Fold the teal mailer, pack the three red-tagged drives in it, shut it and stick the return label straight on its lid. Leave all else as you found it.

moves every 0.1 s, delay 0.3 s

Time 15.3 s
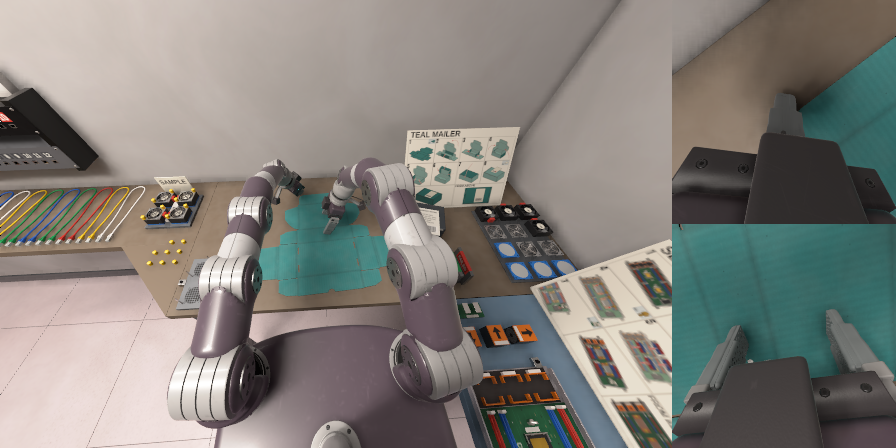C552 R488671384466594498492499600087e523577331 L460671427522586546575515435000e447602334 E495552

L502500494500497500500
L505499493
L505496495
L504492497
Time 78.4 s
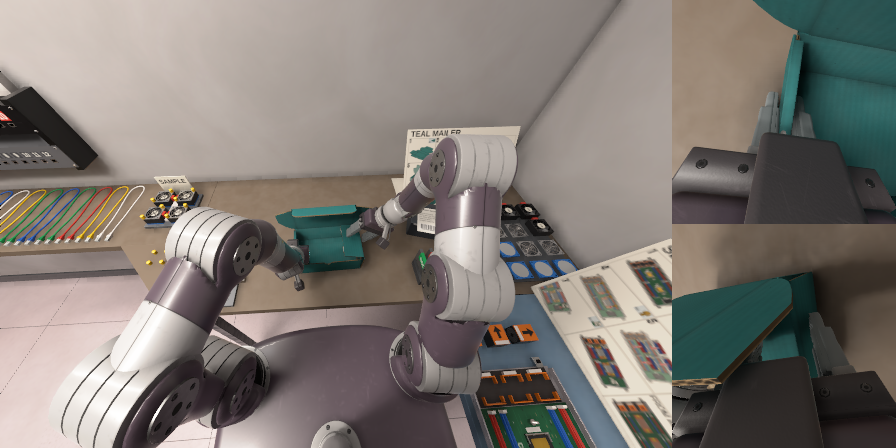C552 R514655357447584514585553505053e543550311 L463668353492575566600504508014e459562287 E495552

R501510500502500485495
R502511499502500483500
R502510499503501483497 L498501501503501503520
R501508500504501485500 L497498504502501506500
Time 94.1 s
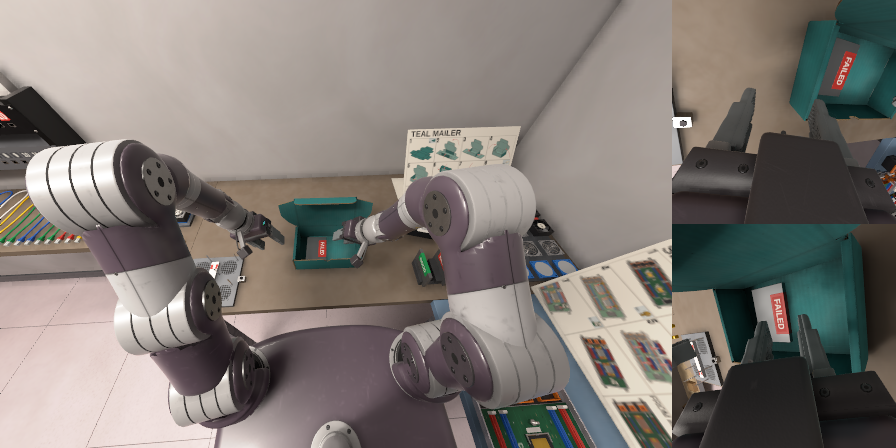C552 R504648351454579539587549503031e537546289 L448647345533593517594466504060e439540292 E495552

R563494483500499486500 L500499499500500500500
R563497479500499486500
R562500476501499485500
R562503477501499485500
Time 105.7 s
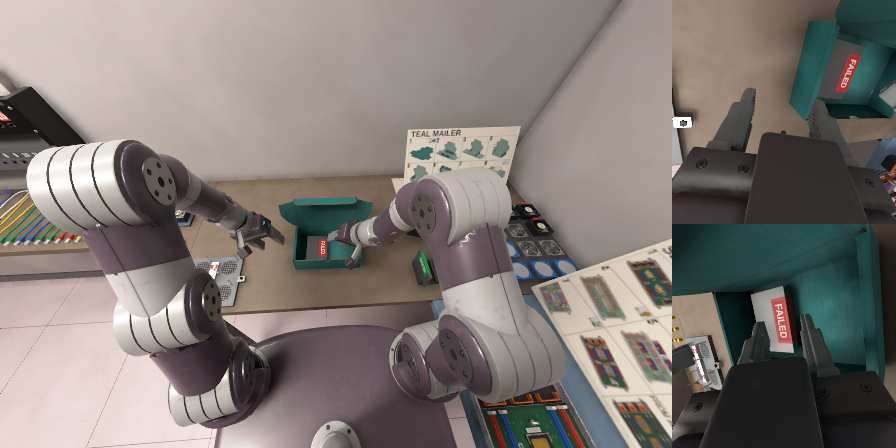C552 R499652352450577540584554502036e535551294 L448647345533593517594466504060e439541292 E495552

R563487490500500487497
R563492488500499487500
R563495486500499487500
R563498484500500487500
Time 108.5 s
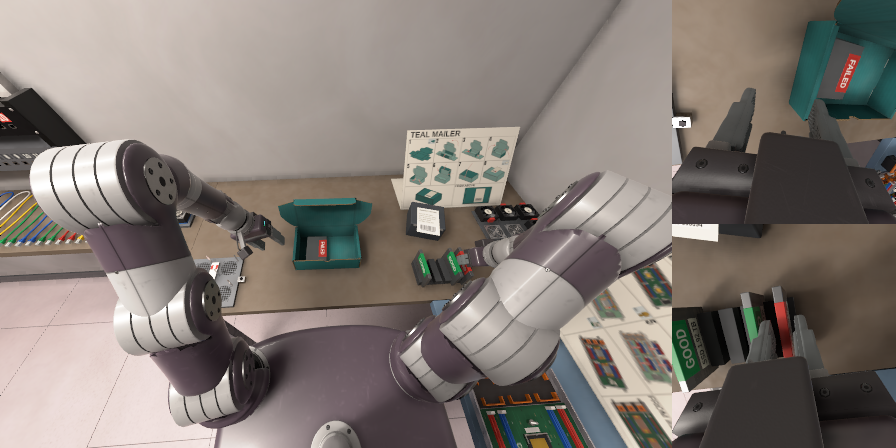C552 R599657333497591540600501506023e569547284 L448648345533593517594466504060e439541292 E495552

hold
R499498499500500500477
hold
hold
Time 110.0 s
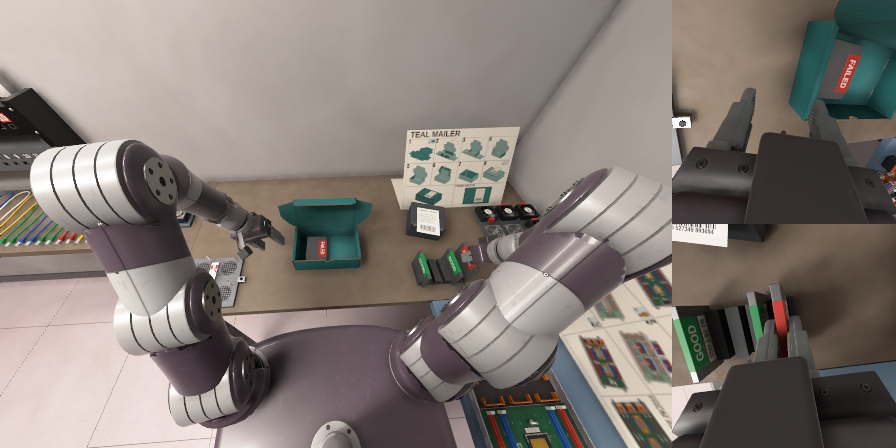C552 R599646331498591541600500506013e562540278 L448648345533593517594466504060e439541292 E495552

R446495514500500502500
R443500516500500506500
R443500516500500510500
R443500516500500512500
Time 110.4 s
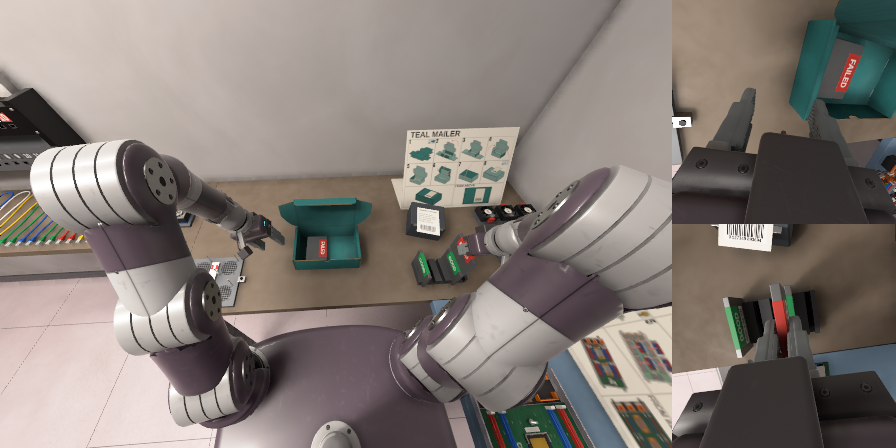C552 R586636332499591541600499505013e552536273 L448648345533593517594466504060e439541293 E495552

R442500516500500513500
R441500516500500513500
R441499515500500513500
R441500514500501513500
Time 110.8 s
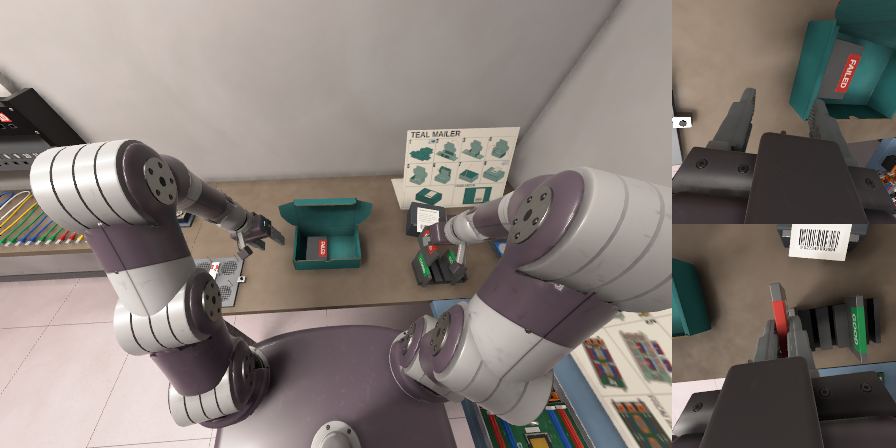C552 R560637340487591540599512504013e546535273 L448648345533593517594466504060e439541292 E495552

R441501512500501513500
R441503510500500513500e492506516
R441505509500500513500e491508517
R442507507500501513500e489510518
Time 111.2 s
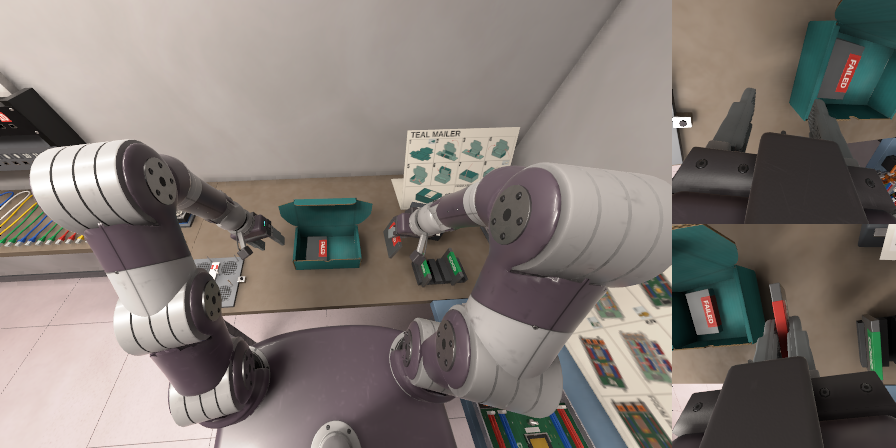C552 R538637346474588540596527503013e544536276 L448648345533593517594466504060e439541292 E495552

R442508505500501513500
R443511505500500511500
R447515505500500509500
R454519505
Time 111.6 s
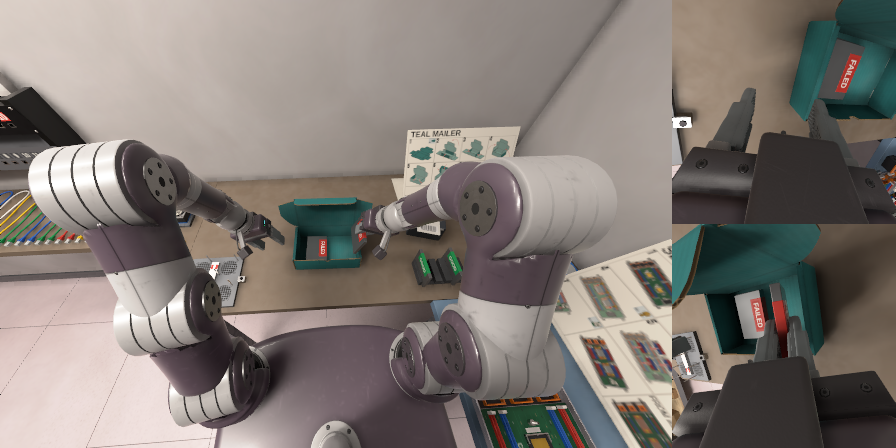C552 R514639351460582540590543502013e540539283 L448648345533593517594466504060e439540292 E495552

R464520505
R476518503
R486516501
R492514499
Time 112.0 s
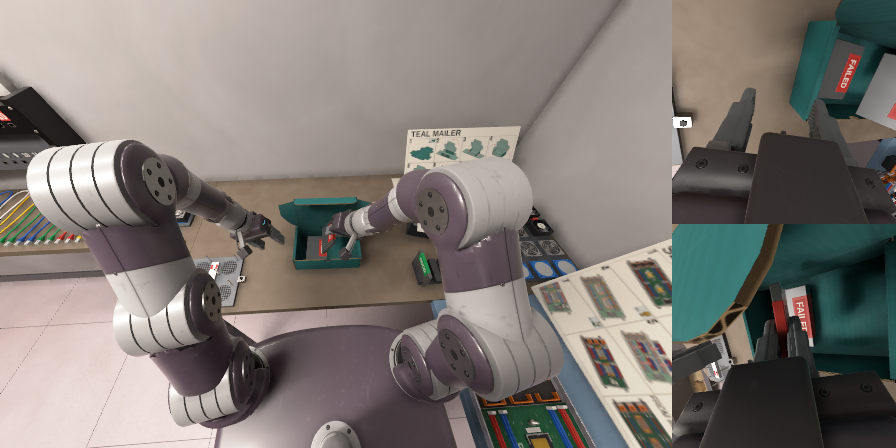C552 R491646354450577540584553501013e533546291 L448647345533593517594466504060e439540292 E495552

R496512498
R498507499
hold
hold
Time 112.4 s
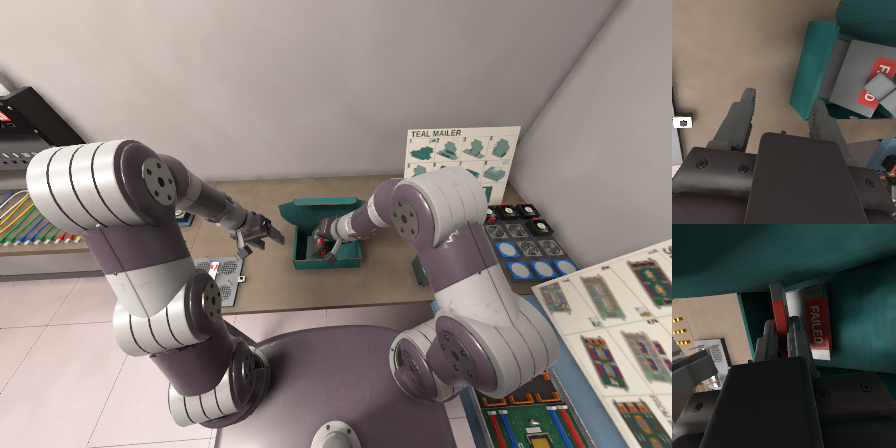C552 R483654355450577540584554501013e528554295 L448647345533593517594466504060e439540292 E495552

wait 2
R499498499500500501513
R498497499500500501523
R501499499
R505504499
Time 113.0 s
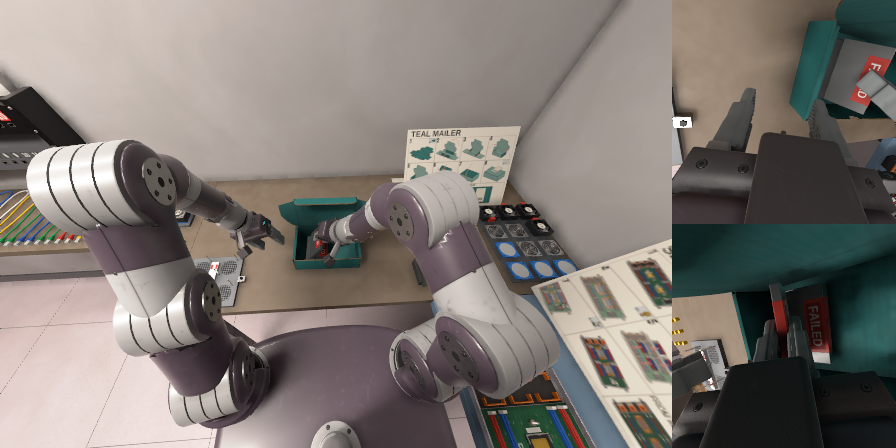C552 R483655355450577540584554502013e528554295 L448647345533593517594466504060e439540292 E495552

R510507499
R512508499
R512508499
R512507499
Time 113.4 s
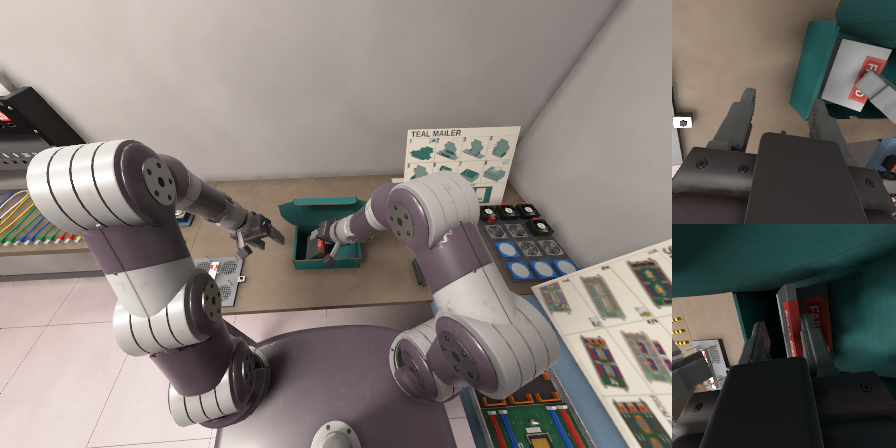C552 R483655355449577540584555501036e528555295 L448647345533593517594466504060e439540292 E495552

R511505500
R510504500
R510502499
R511498499
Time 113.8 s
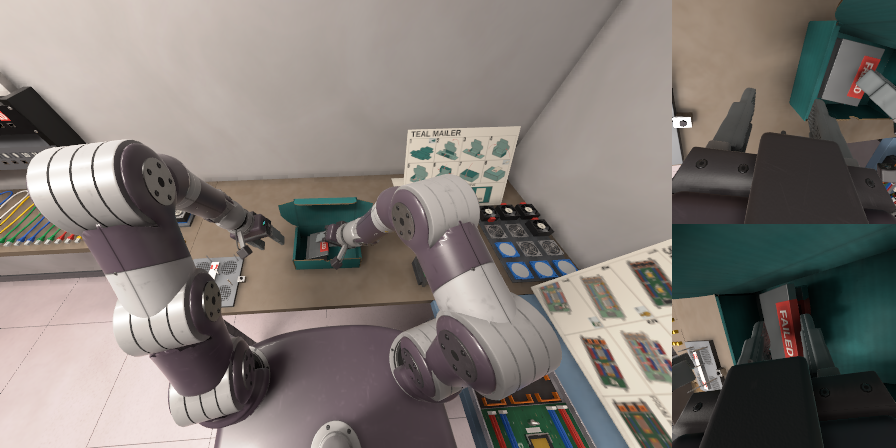C552 R489659355449577540584555501036e530557297 L448647345533593517594466504060e439540292 E495552

R514488496
R519478492500500499505
R530473490498499497500
R541474490495497495512
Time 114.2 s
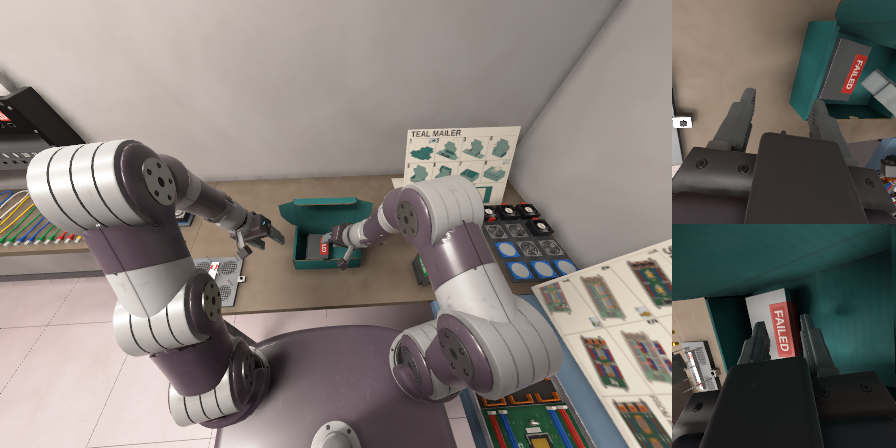C552 R493660355449577540584555502036e533556296 L448647345533593517594466504060e439540292 E495552

R549483493492496492500
R553492495489495490506
R550496496489495489500
R545497496491496490504
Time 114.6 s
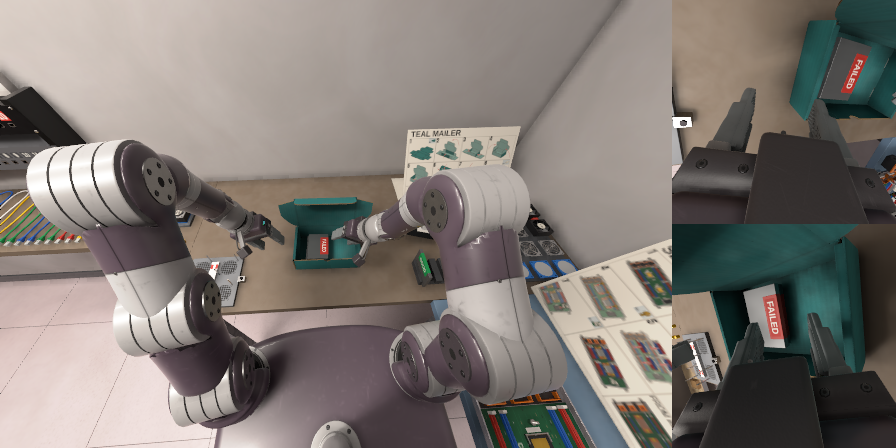C552 R505650352451579537586552502050e538547292 L448647345533593517594466504060e439540292 E495552

R536497497493497491500
R527497497494497493500
R516499498
hold
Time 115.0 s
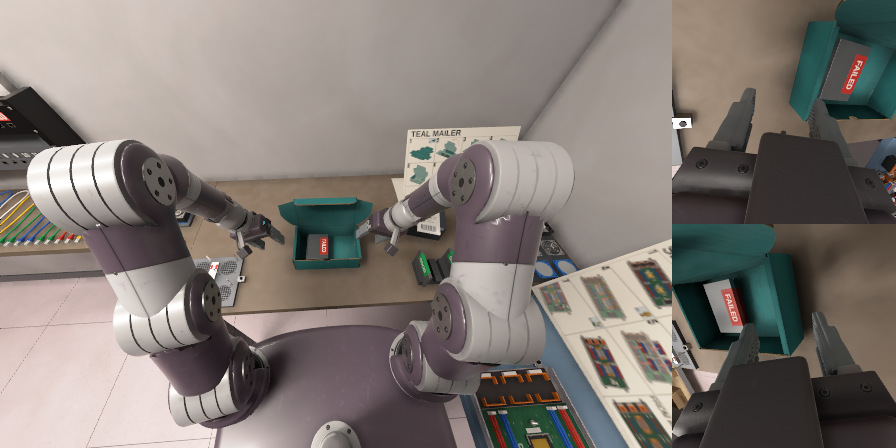C552 R525647350461589522592540501060e544542294 L448647345533593517594466504060e439540291 E495552

hold
R499499499500500499500
hold
R500499499
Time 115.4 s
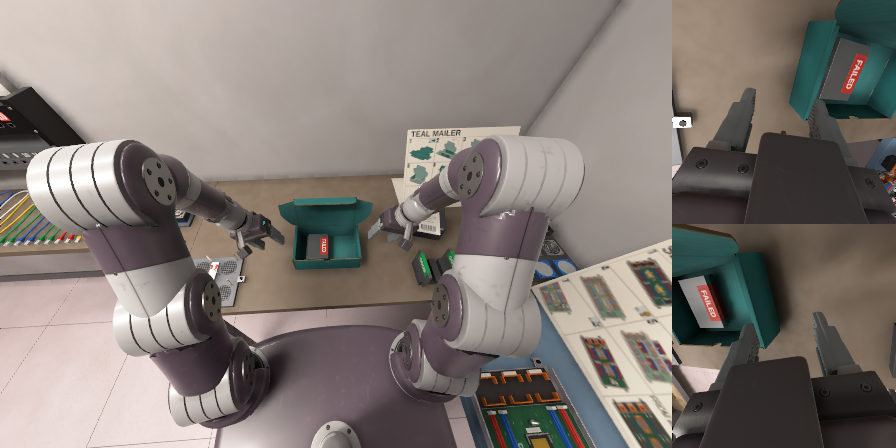C552 R533647349465592516594535502060e546541295 L448647345533593517594466504060e439540292 E495552

hold
R501495499e500495502 L500495499e500496501
R500488499e500488502 L500488499e500489501
R500480499e500481501 L500480499e500481500
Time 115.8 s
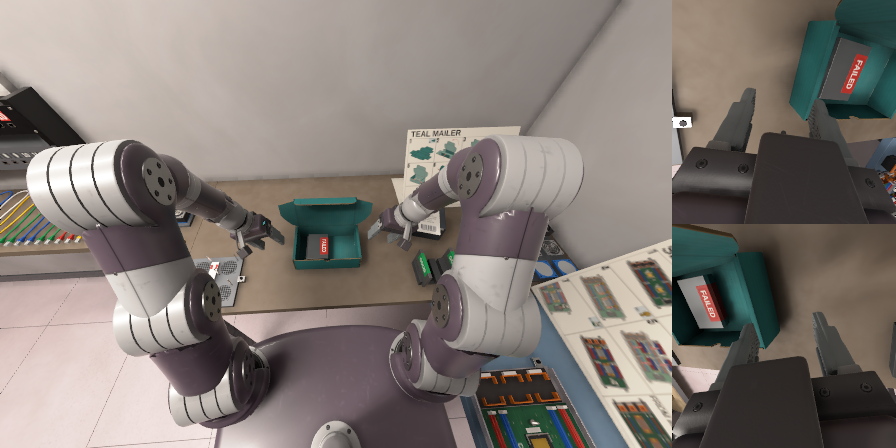C552 R533647349466593516594534502060e546541295 L448647345533593517594466504060e439540292 E495552

R500475499e500478499 L500475499e500478499
R500472499e500476498 L500472499e501476497
R500473499e500477498 L500473499e501477498
R500477499e500479501 L500478499e500479500
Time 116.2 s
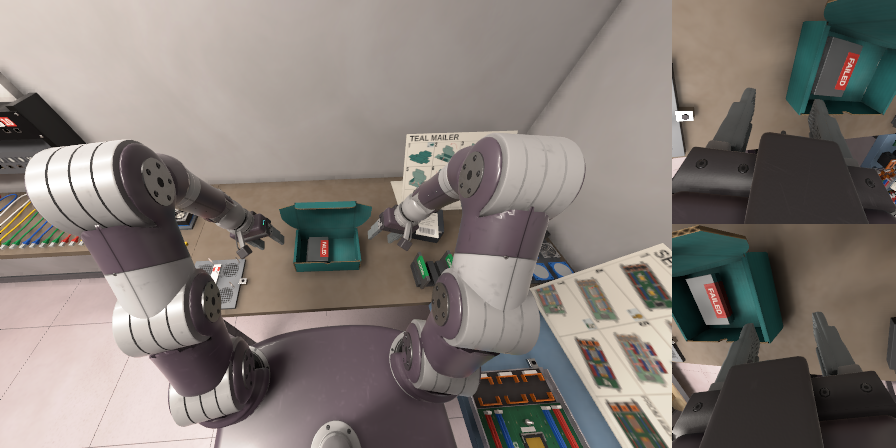C552 R533647349466593516594534502060e546542295 L448647345533593517594466504060e439541291 E495552

R500480499e500480502 L500480499e500480502
R500479499e500480501 L500479499e500479501
R500478499e500479501 L500478499e500479501
R500479499e500479501 L500479498e500479501
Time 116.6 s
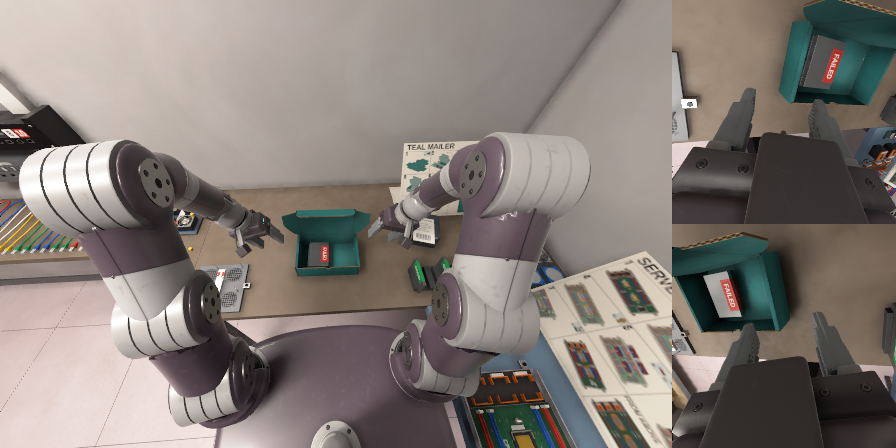C552 R533645349466593516594534502060e546540295 L448646345533593517594466504060e439540291 E495552

R500483499e501481504 L500483499e499481504
R500489499e501486505 L500489499e499486505
hold
hold
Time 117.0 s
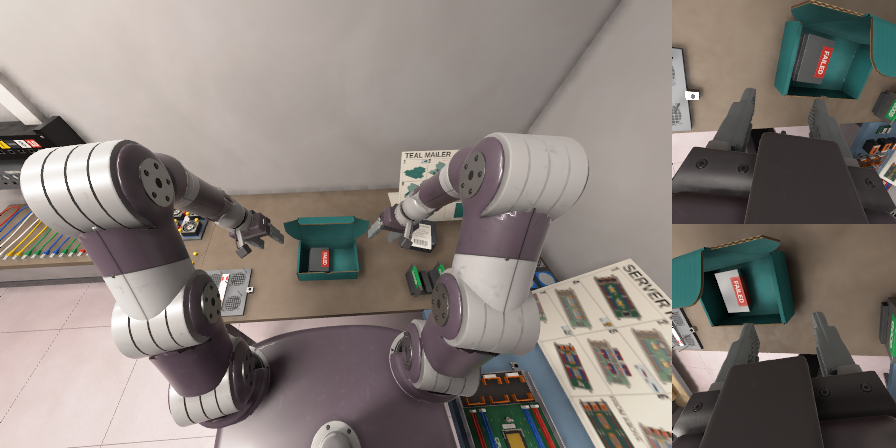C552 R533646349466593516594534502060e546541295 L448646345533593517594466504060e439541291 E495552

hold
hold
hold
R497499509500498501510 L502499510501503499510
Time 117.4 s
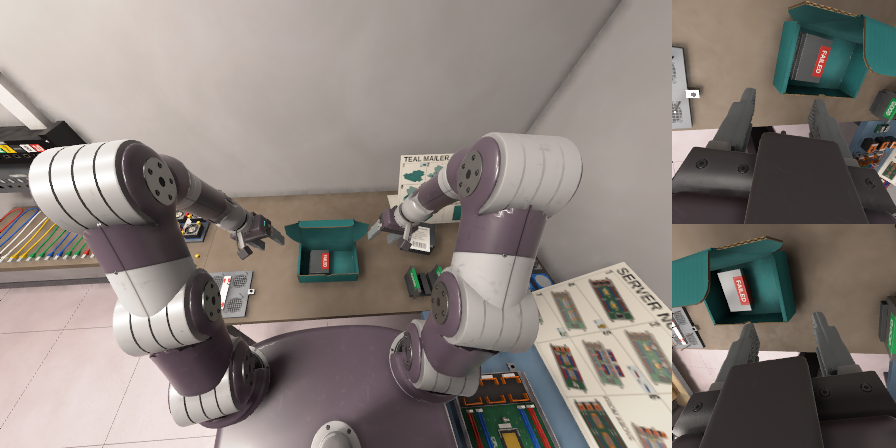C552 R533647349466593516594534502060e546541296 L448648345533593517594466504060e439541292 E495552

R494498520501495502527 L504499522502506498527
R492498531502492504500 L506498533502508497500
R490498537503490504504 L507498539503510496504
R486499539503489505500 L510498542504511495500
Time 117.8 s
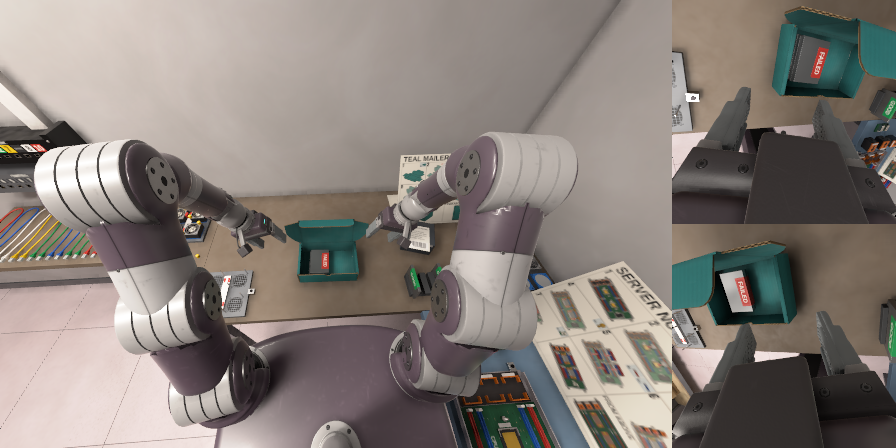C552 R532647352465592515594535504082e546542298 L449647348534592517594465501083e439541294 E495552

R482499535503490505500 L513498540504511495500
R474500524503491504500 L522500531504510496500
R469503512503493503500 L530503518503508497500
R473508504 L529507508
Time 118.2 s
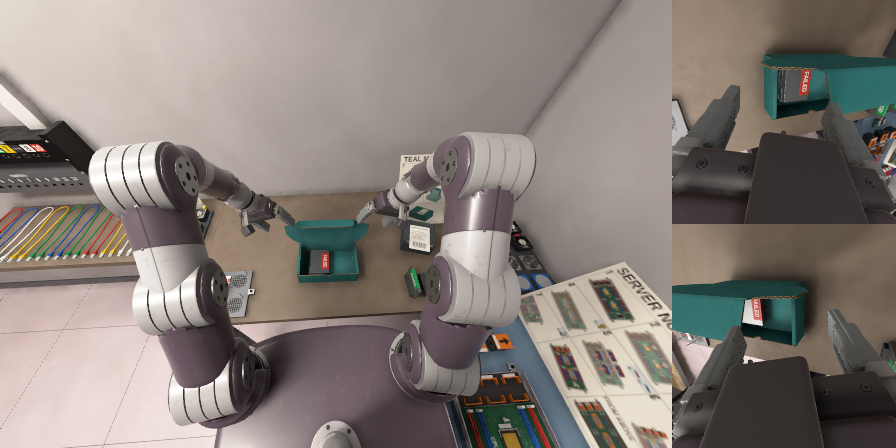C552 R527647367458590512590540518091e547548307 L452647364542590515591460486091e438548303 E495552

R481512500 L522511503501501499500
R489513499 L512513500
R495512499 L505513500
R499510499 L502511499
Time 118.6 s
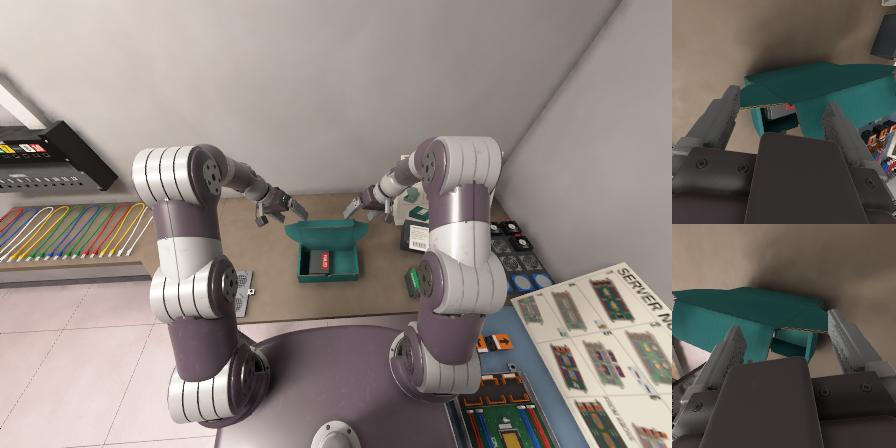C552 R516650373454588511587542527091e543553314 L463650371546588513588458476091e441554310 E495552

R500510499500501500500 L501511498500499500500
R500506496497507499500 L500507496497493501500
R501502493494514498496 L500503493493486502497
R500501491492517498500 L501502491492483502500
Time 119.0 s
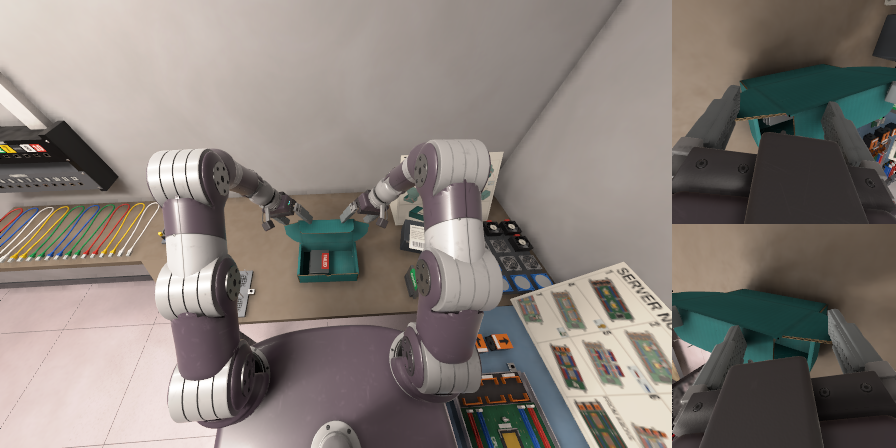C552 R514655373454588511587542527091e542555317 L465655372546588513587457476090e443557313 E495552

R499501491491518499489 L501502490491481501491
R498501491490520500500 L503502491490479500500
R497502491489522500489 L503503491489478499489
R495501491488523502500 L506502491488477497500
